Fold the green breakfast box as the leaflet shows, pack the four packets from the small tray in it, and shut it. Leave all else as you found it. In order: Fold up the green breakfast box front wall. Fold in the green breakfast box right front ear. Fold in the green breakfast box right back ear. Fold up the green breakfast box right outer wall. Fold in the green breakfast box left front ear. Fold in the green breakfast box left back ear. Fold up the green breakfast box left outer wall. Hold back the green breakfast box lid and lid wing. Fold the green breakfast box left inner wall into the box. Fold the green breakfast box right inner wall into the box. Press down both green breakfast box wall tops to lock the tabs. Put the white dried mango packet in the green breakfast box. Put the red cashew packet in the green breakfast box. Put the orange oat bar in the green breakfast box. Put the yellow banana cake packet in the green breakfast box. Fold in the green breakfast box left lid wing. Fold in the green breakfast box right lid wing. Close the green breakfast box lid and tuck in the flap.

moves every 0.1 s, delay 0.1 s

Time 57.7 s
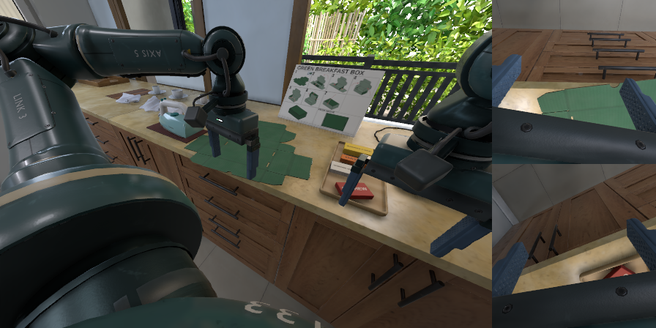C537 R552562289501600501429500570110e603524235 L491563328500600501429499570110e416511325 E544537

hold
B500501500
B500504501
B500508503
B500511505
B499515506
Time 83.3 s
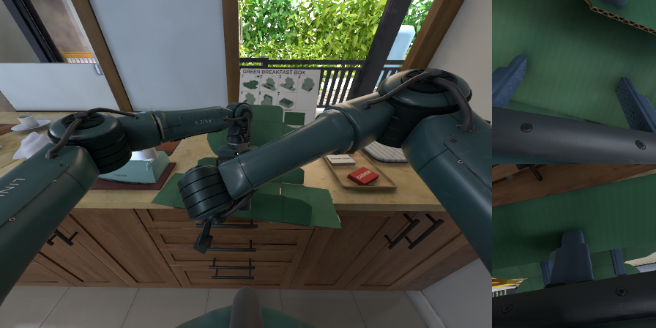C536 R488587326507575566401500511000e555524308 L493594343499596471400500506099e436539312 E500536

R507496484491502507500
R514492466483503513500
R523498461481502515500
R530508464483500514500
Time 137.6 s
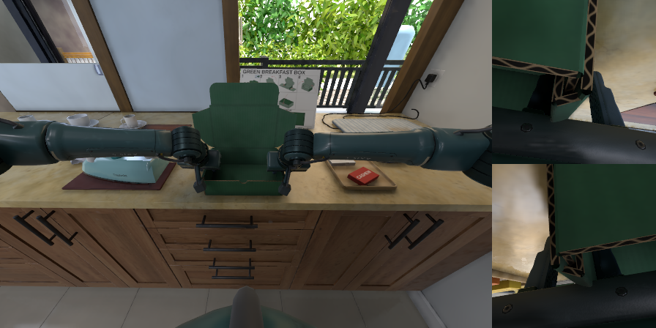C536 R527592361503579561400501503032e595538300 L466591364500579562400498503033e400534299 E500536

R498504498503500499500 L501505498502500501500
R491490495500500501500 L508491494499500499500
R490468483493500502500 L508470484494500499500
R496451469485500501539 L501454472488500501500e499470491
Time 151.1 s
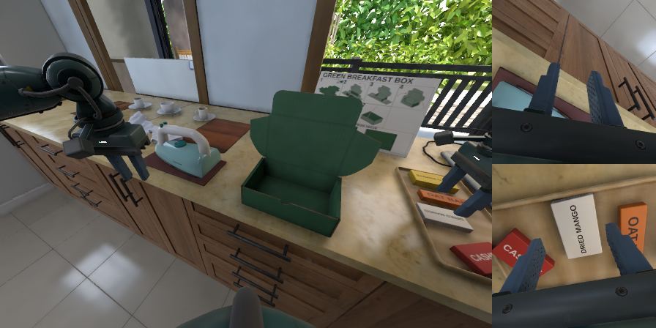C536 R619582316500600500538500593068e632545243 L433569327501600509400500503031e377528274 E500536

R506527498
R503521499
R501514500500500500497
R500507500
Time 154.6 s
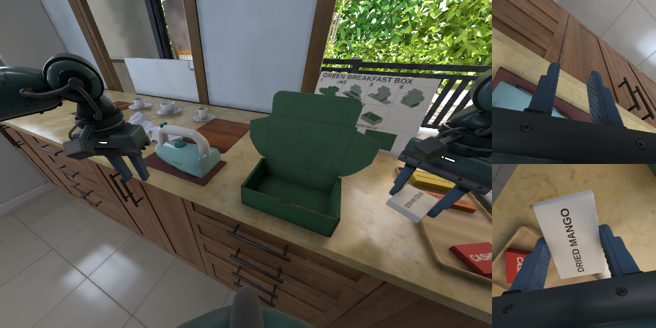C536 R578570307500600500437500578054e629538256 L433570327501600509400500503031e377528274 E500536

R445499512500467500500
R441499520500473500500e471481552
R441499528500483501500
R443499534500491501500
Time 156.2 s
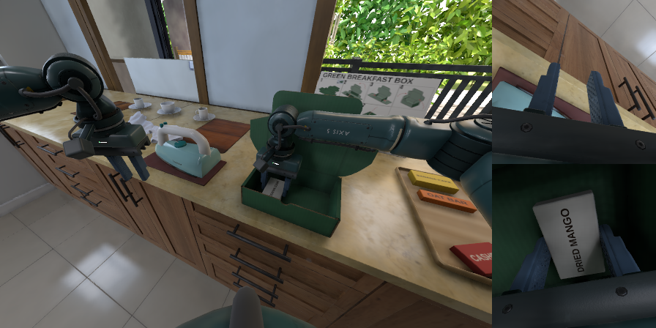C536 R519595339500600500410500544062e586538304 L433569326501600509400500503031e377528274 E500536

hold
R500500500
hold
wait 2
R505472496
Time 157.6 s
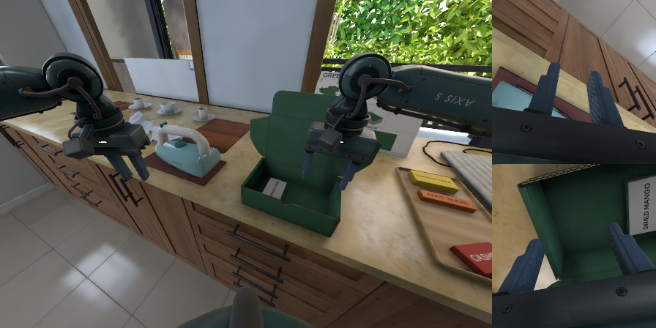C536 R549570318500600501411499545071e616531279 L433569327501600509400501503031e377528274 E500536

R558503464499513500500
R558503467499522499500
R557502471499531499500
R553503477499536499500
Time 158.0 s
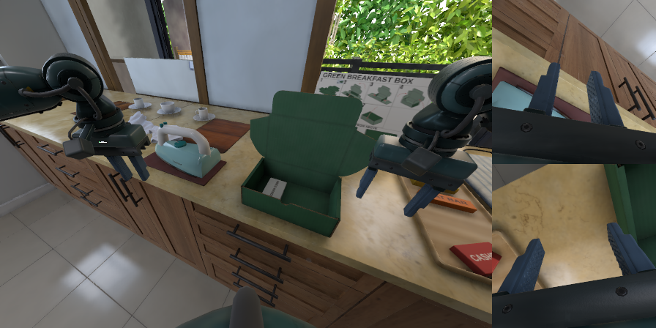C536 R573570303500600501424499565071e630539254 L433569327501600509400501503031e377528274 E500536

R550504482499538499500
R552507483499538499500
R556512482499535500500
R559519483500526500500e498521452
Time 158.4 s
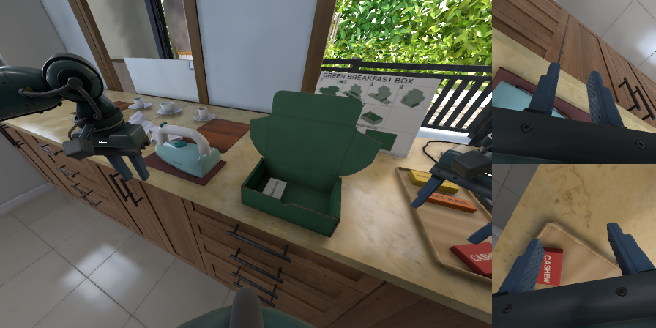C536 R596572295500600500470500595071e633547233 L433569326501600509400501503031e377528273 E500536

R556523485500517499500e497518458
R535516490500508499500e496511478
R513506496
R501500501500500499500
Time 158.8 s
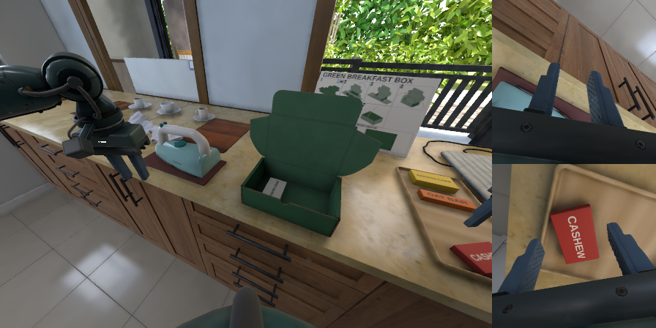C536 R614580290499600500492500600071e632553221 L433569327501600509400500503031e377528274 E500536

hold
hold
R507510501500499500497
R513521502
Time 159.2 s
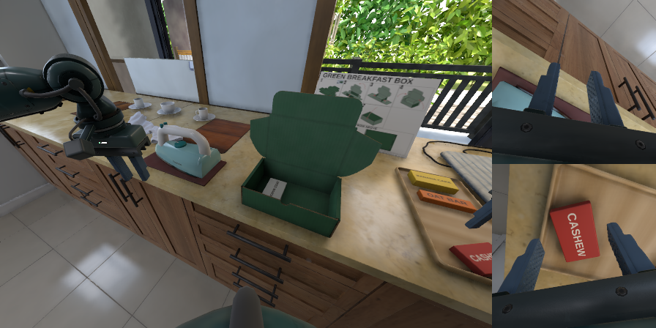C536 R615580290500600500492500600071e632553221 L433570326501600509400500503031e377528274 E500536

R513527502
R509527501
R505521500
R502514500500500500497
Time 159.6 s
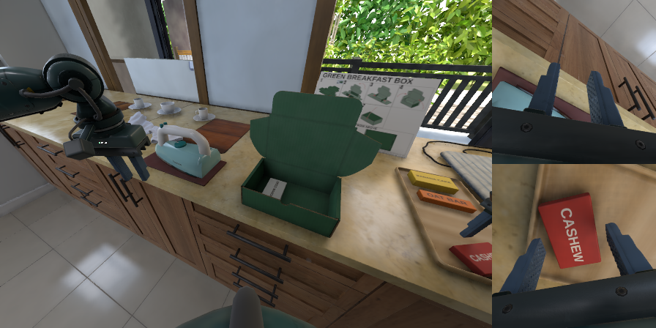C536 R619591291500600500491500600068e631553218 L433570326501600509400500503031e377528274 E500536

R500507500
R499502500500500500497
hold
R500499500500500500497
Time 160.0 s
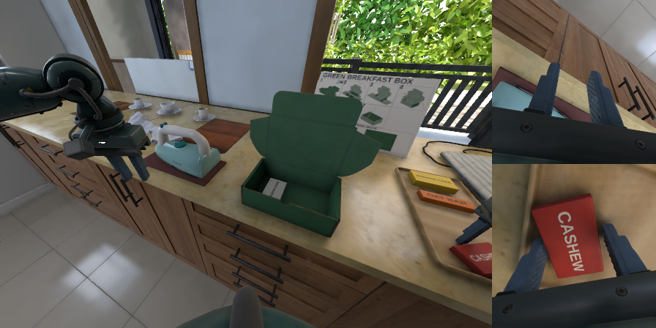C536 R620594291500600500491500600062e631553217 L433570327501600509400500503031e377528274 E500536

hold
R500500500500500500497
hold
R500500500500500500497
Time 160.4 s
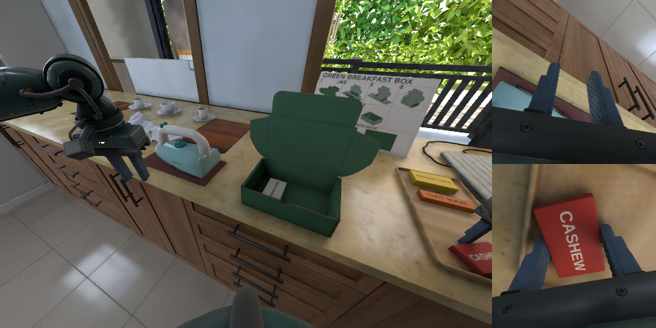C536 R620594291500600500491500600055e631553217 L433570327501600509400500503031e377528274 E500536

hold
R500499500500500500497
R500493499
R500485499
R497475499500500500497
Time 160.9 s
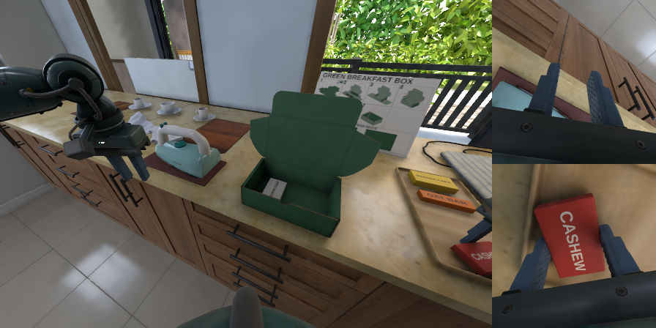C536 R620591291500600500491500600054e631553218 L433570327501600509400500503031e377528274 E500536

R495470500
R496479500
hold
hold
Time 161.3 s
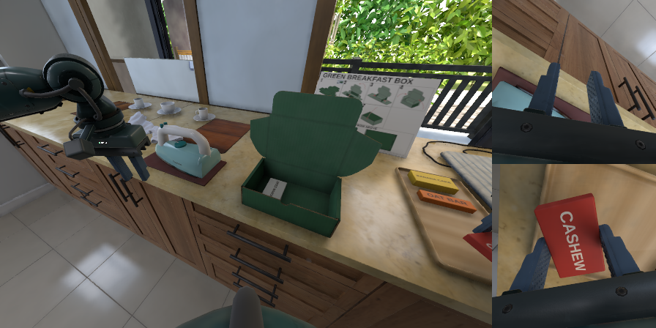C536 R618582290500600500491500600054e632552220 L433570327501600509400500503031e377528274 E500536

hold
R478485505500496500500
R456471511500490500500
R444471515500480500500
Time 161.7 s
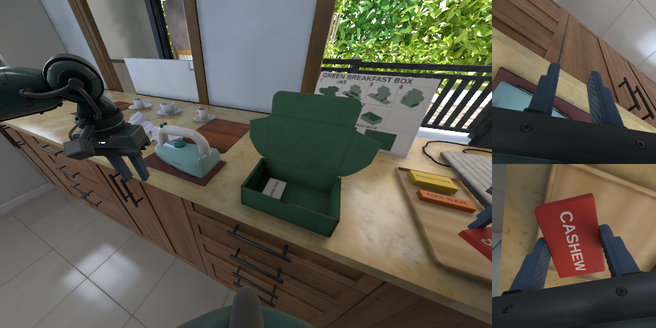C536 R609576293500600500484500599054e633550227 L433570327501600509400500503031e377528274 E500536

R442481516500472500500
R445490516500467501500
R447495516500464501500
R447498518500463501500e490481547
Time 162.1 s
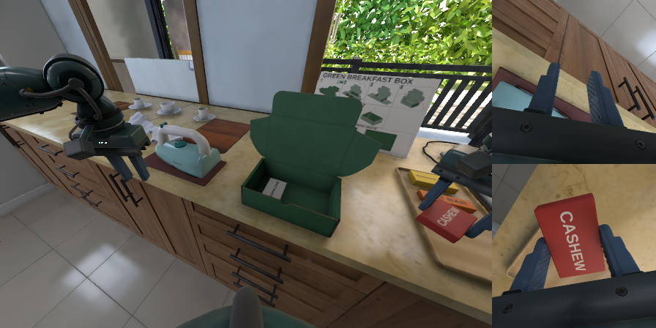C536 R585571299500600500441500581054e632542246 L433570327501600509400500503031e377528274 E500536

R445499521500465501500e485478550
R445498526501471501500
R445498531501479501500
R447499536500488501500
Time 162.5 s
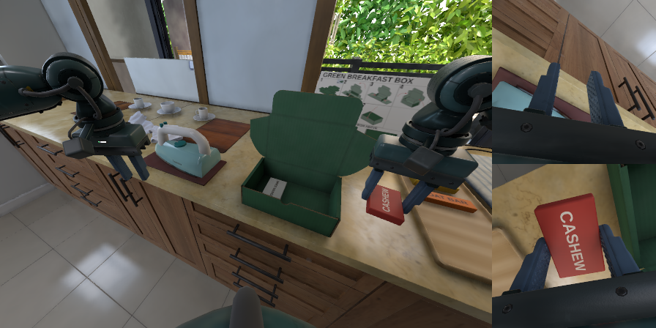C536 R562570310500600500413500549054e623533270 L433569327501600509400500503031e377528274 E500536

R449502540500495500500
R453511540
R460523537e465499536
R478541525
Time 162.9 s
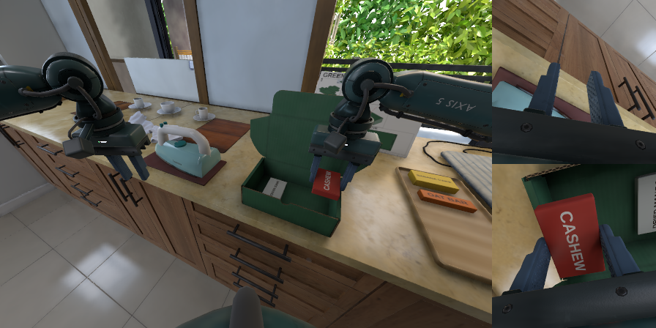C536 R541574326501600499410501544054e606530290 L433569326501600509400500503031e377528274 E500536

R495553512
R502546504
R502528501
R501515500
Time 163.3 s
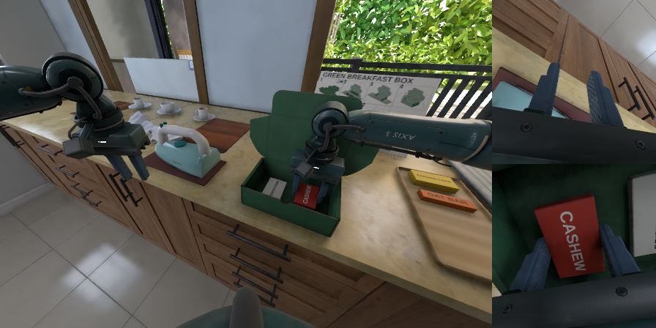C536 R539592329500600500410500545054e606538292 L433569326501600509400500503031e377528274 E500536

R501509500500500500514
hold
hold
R500500500
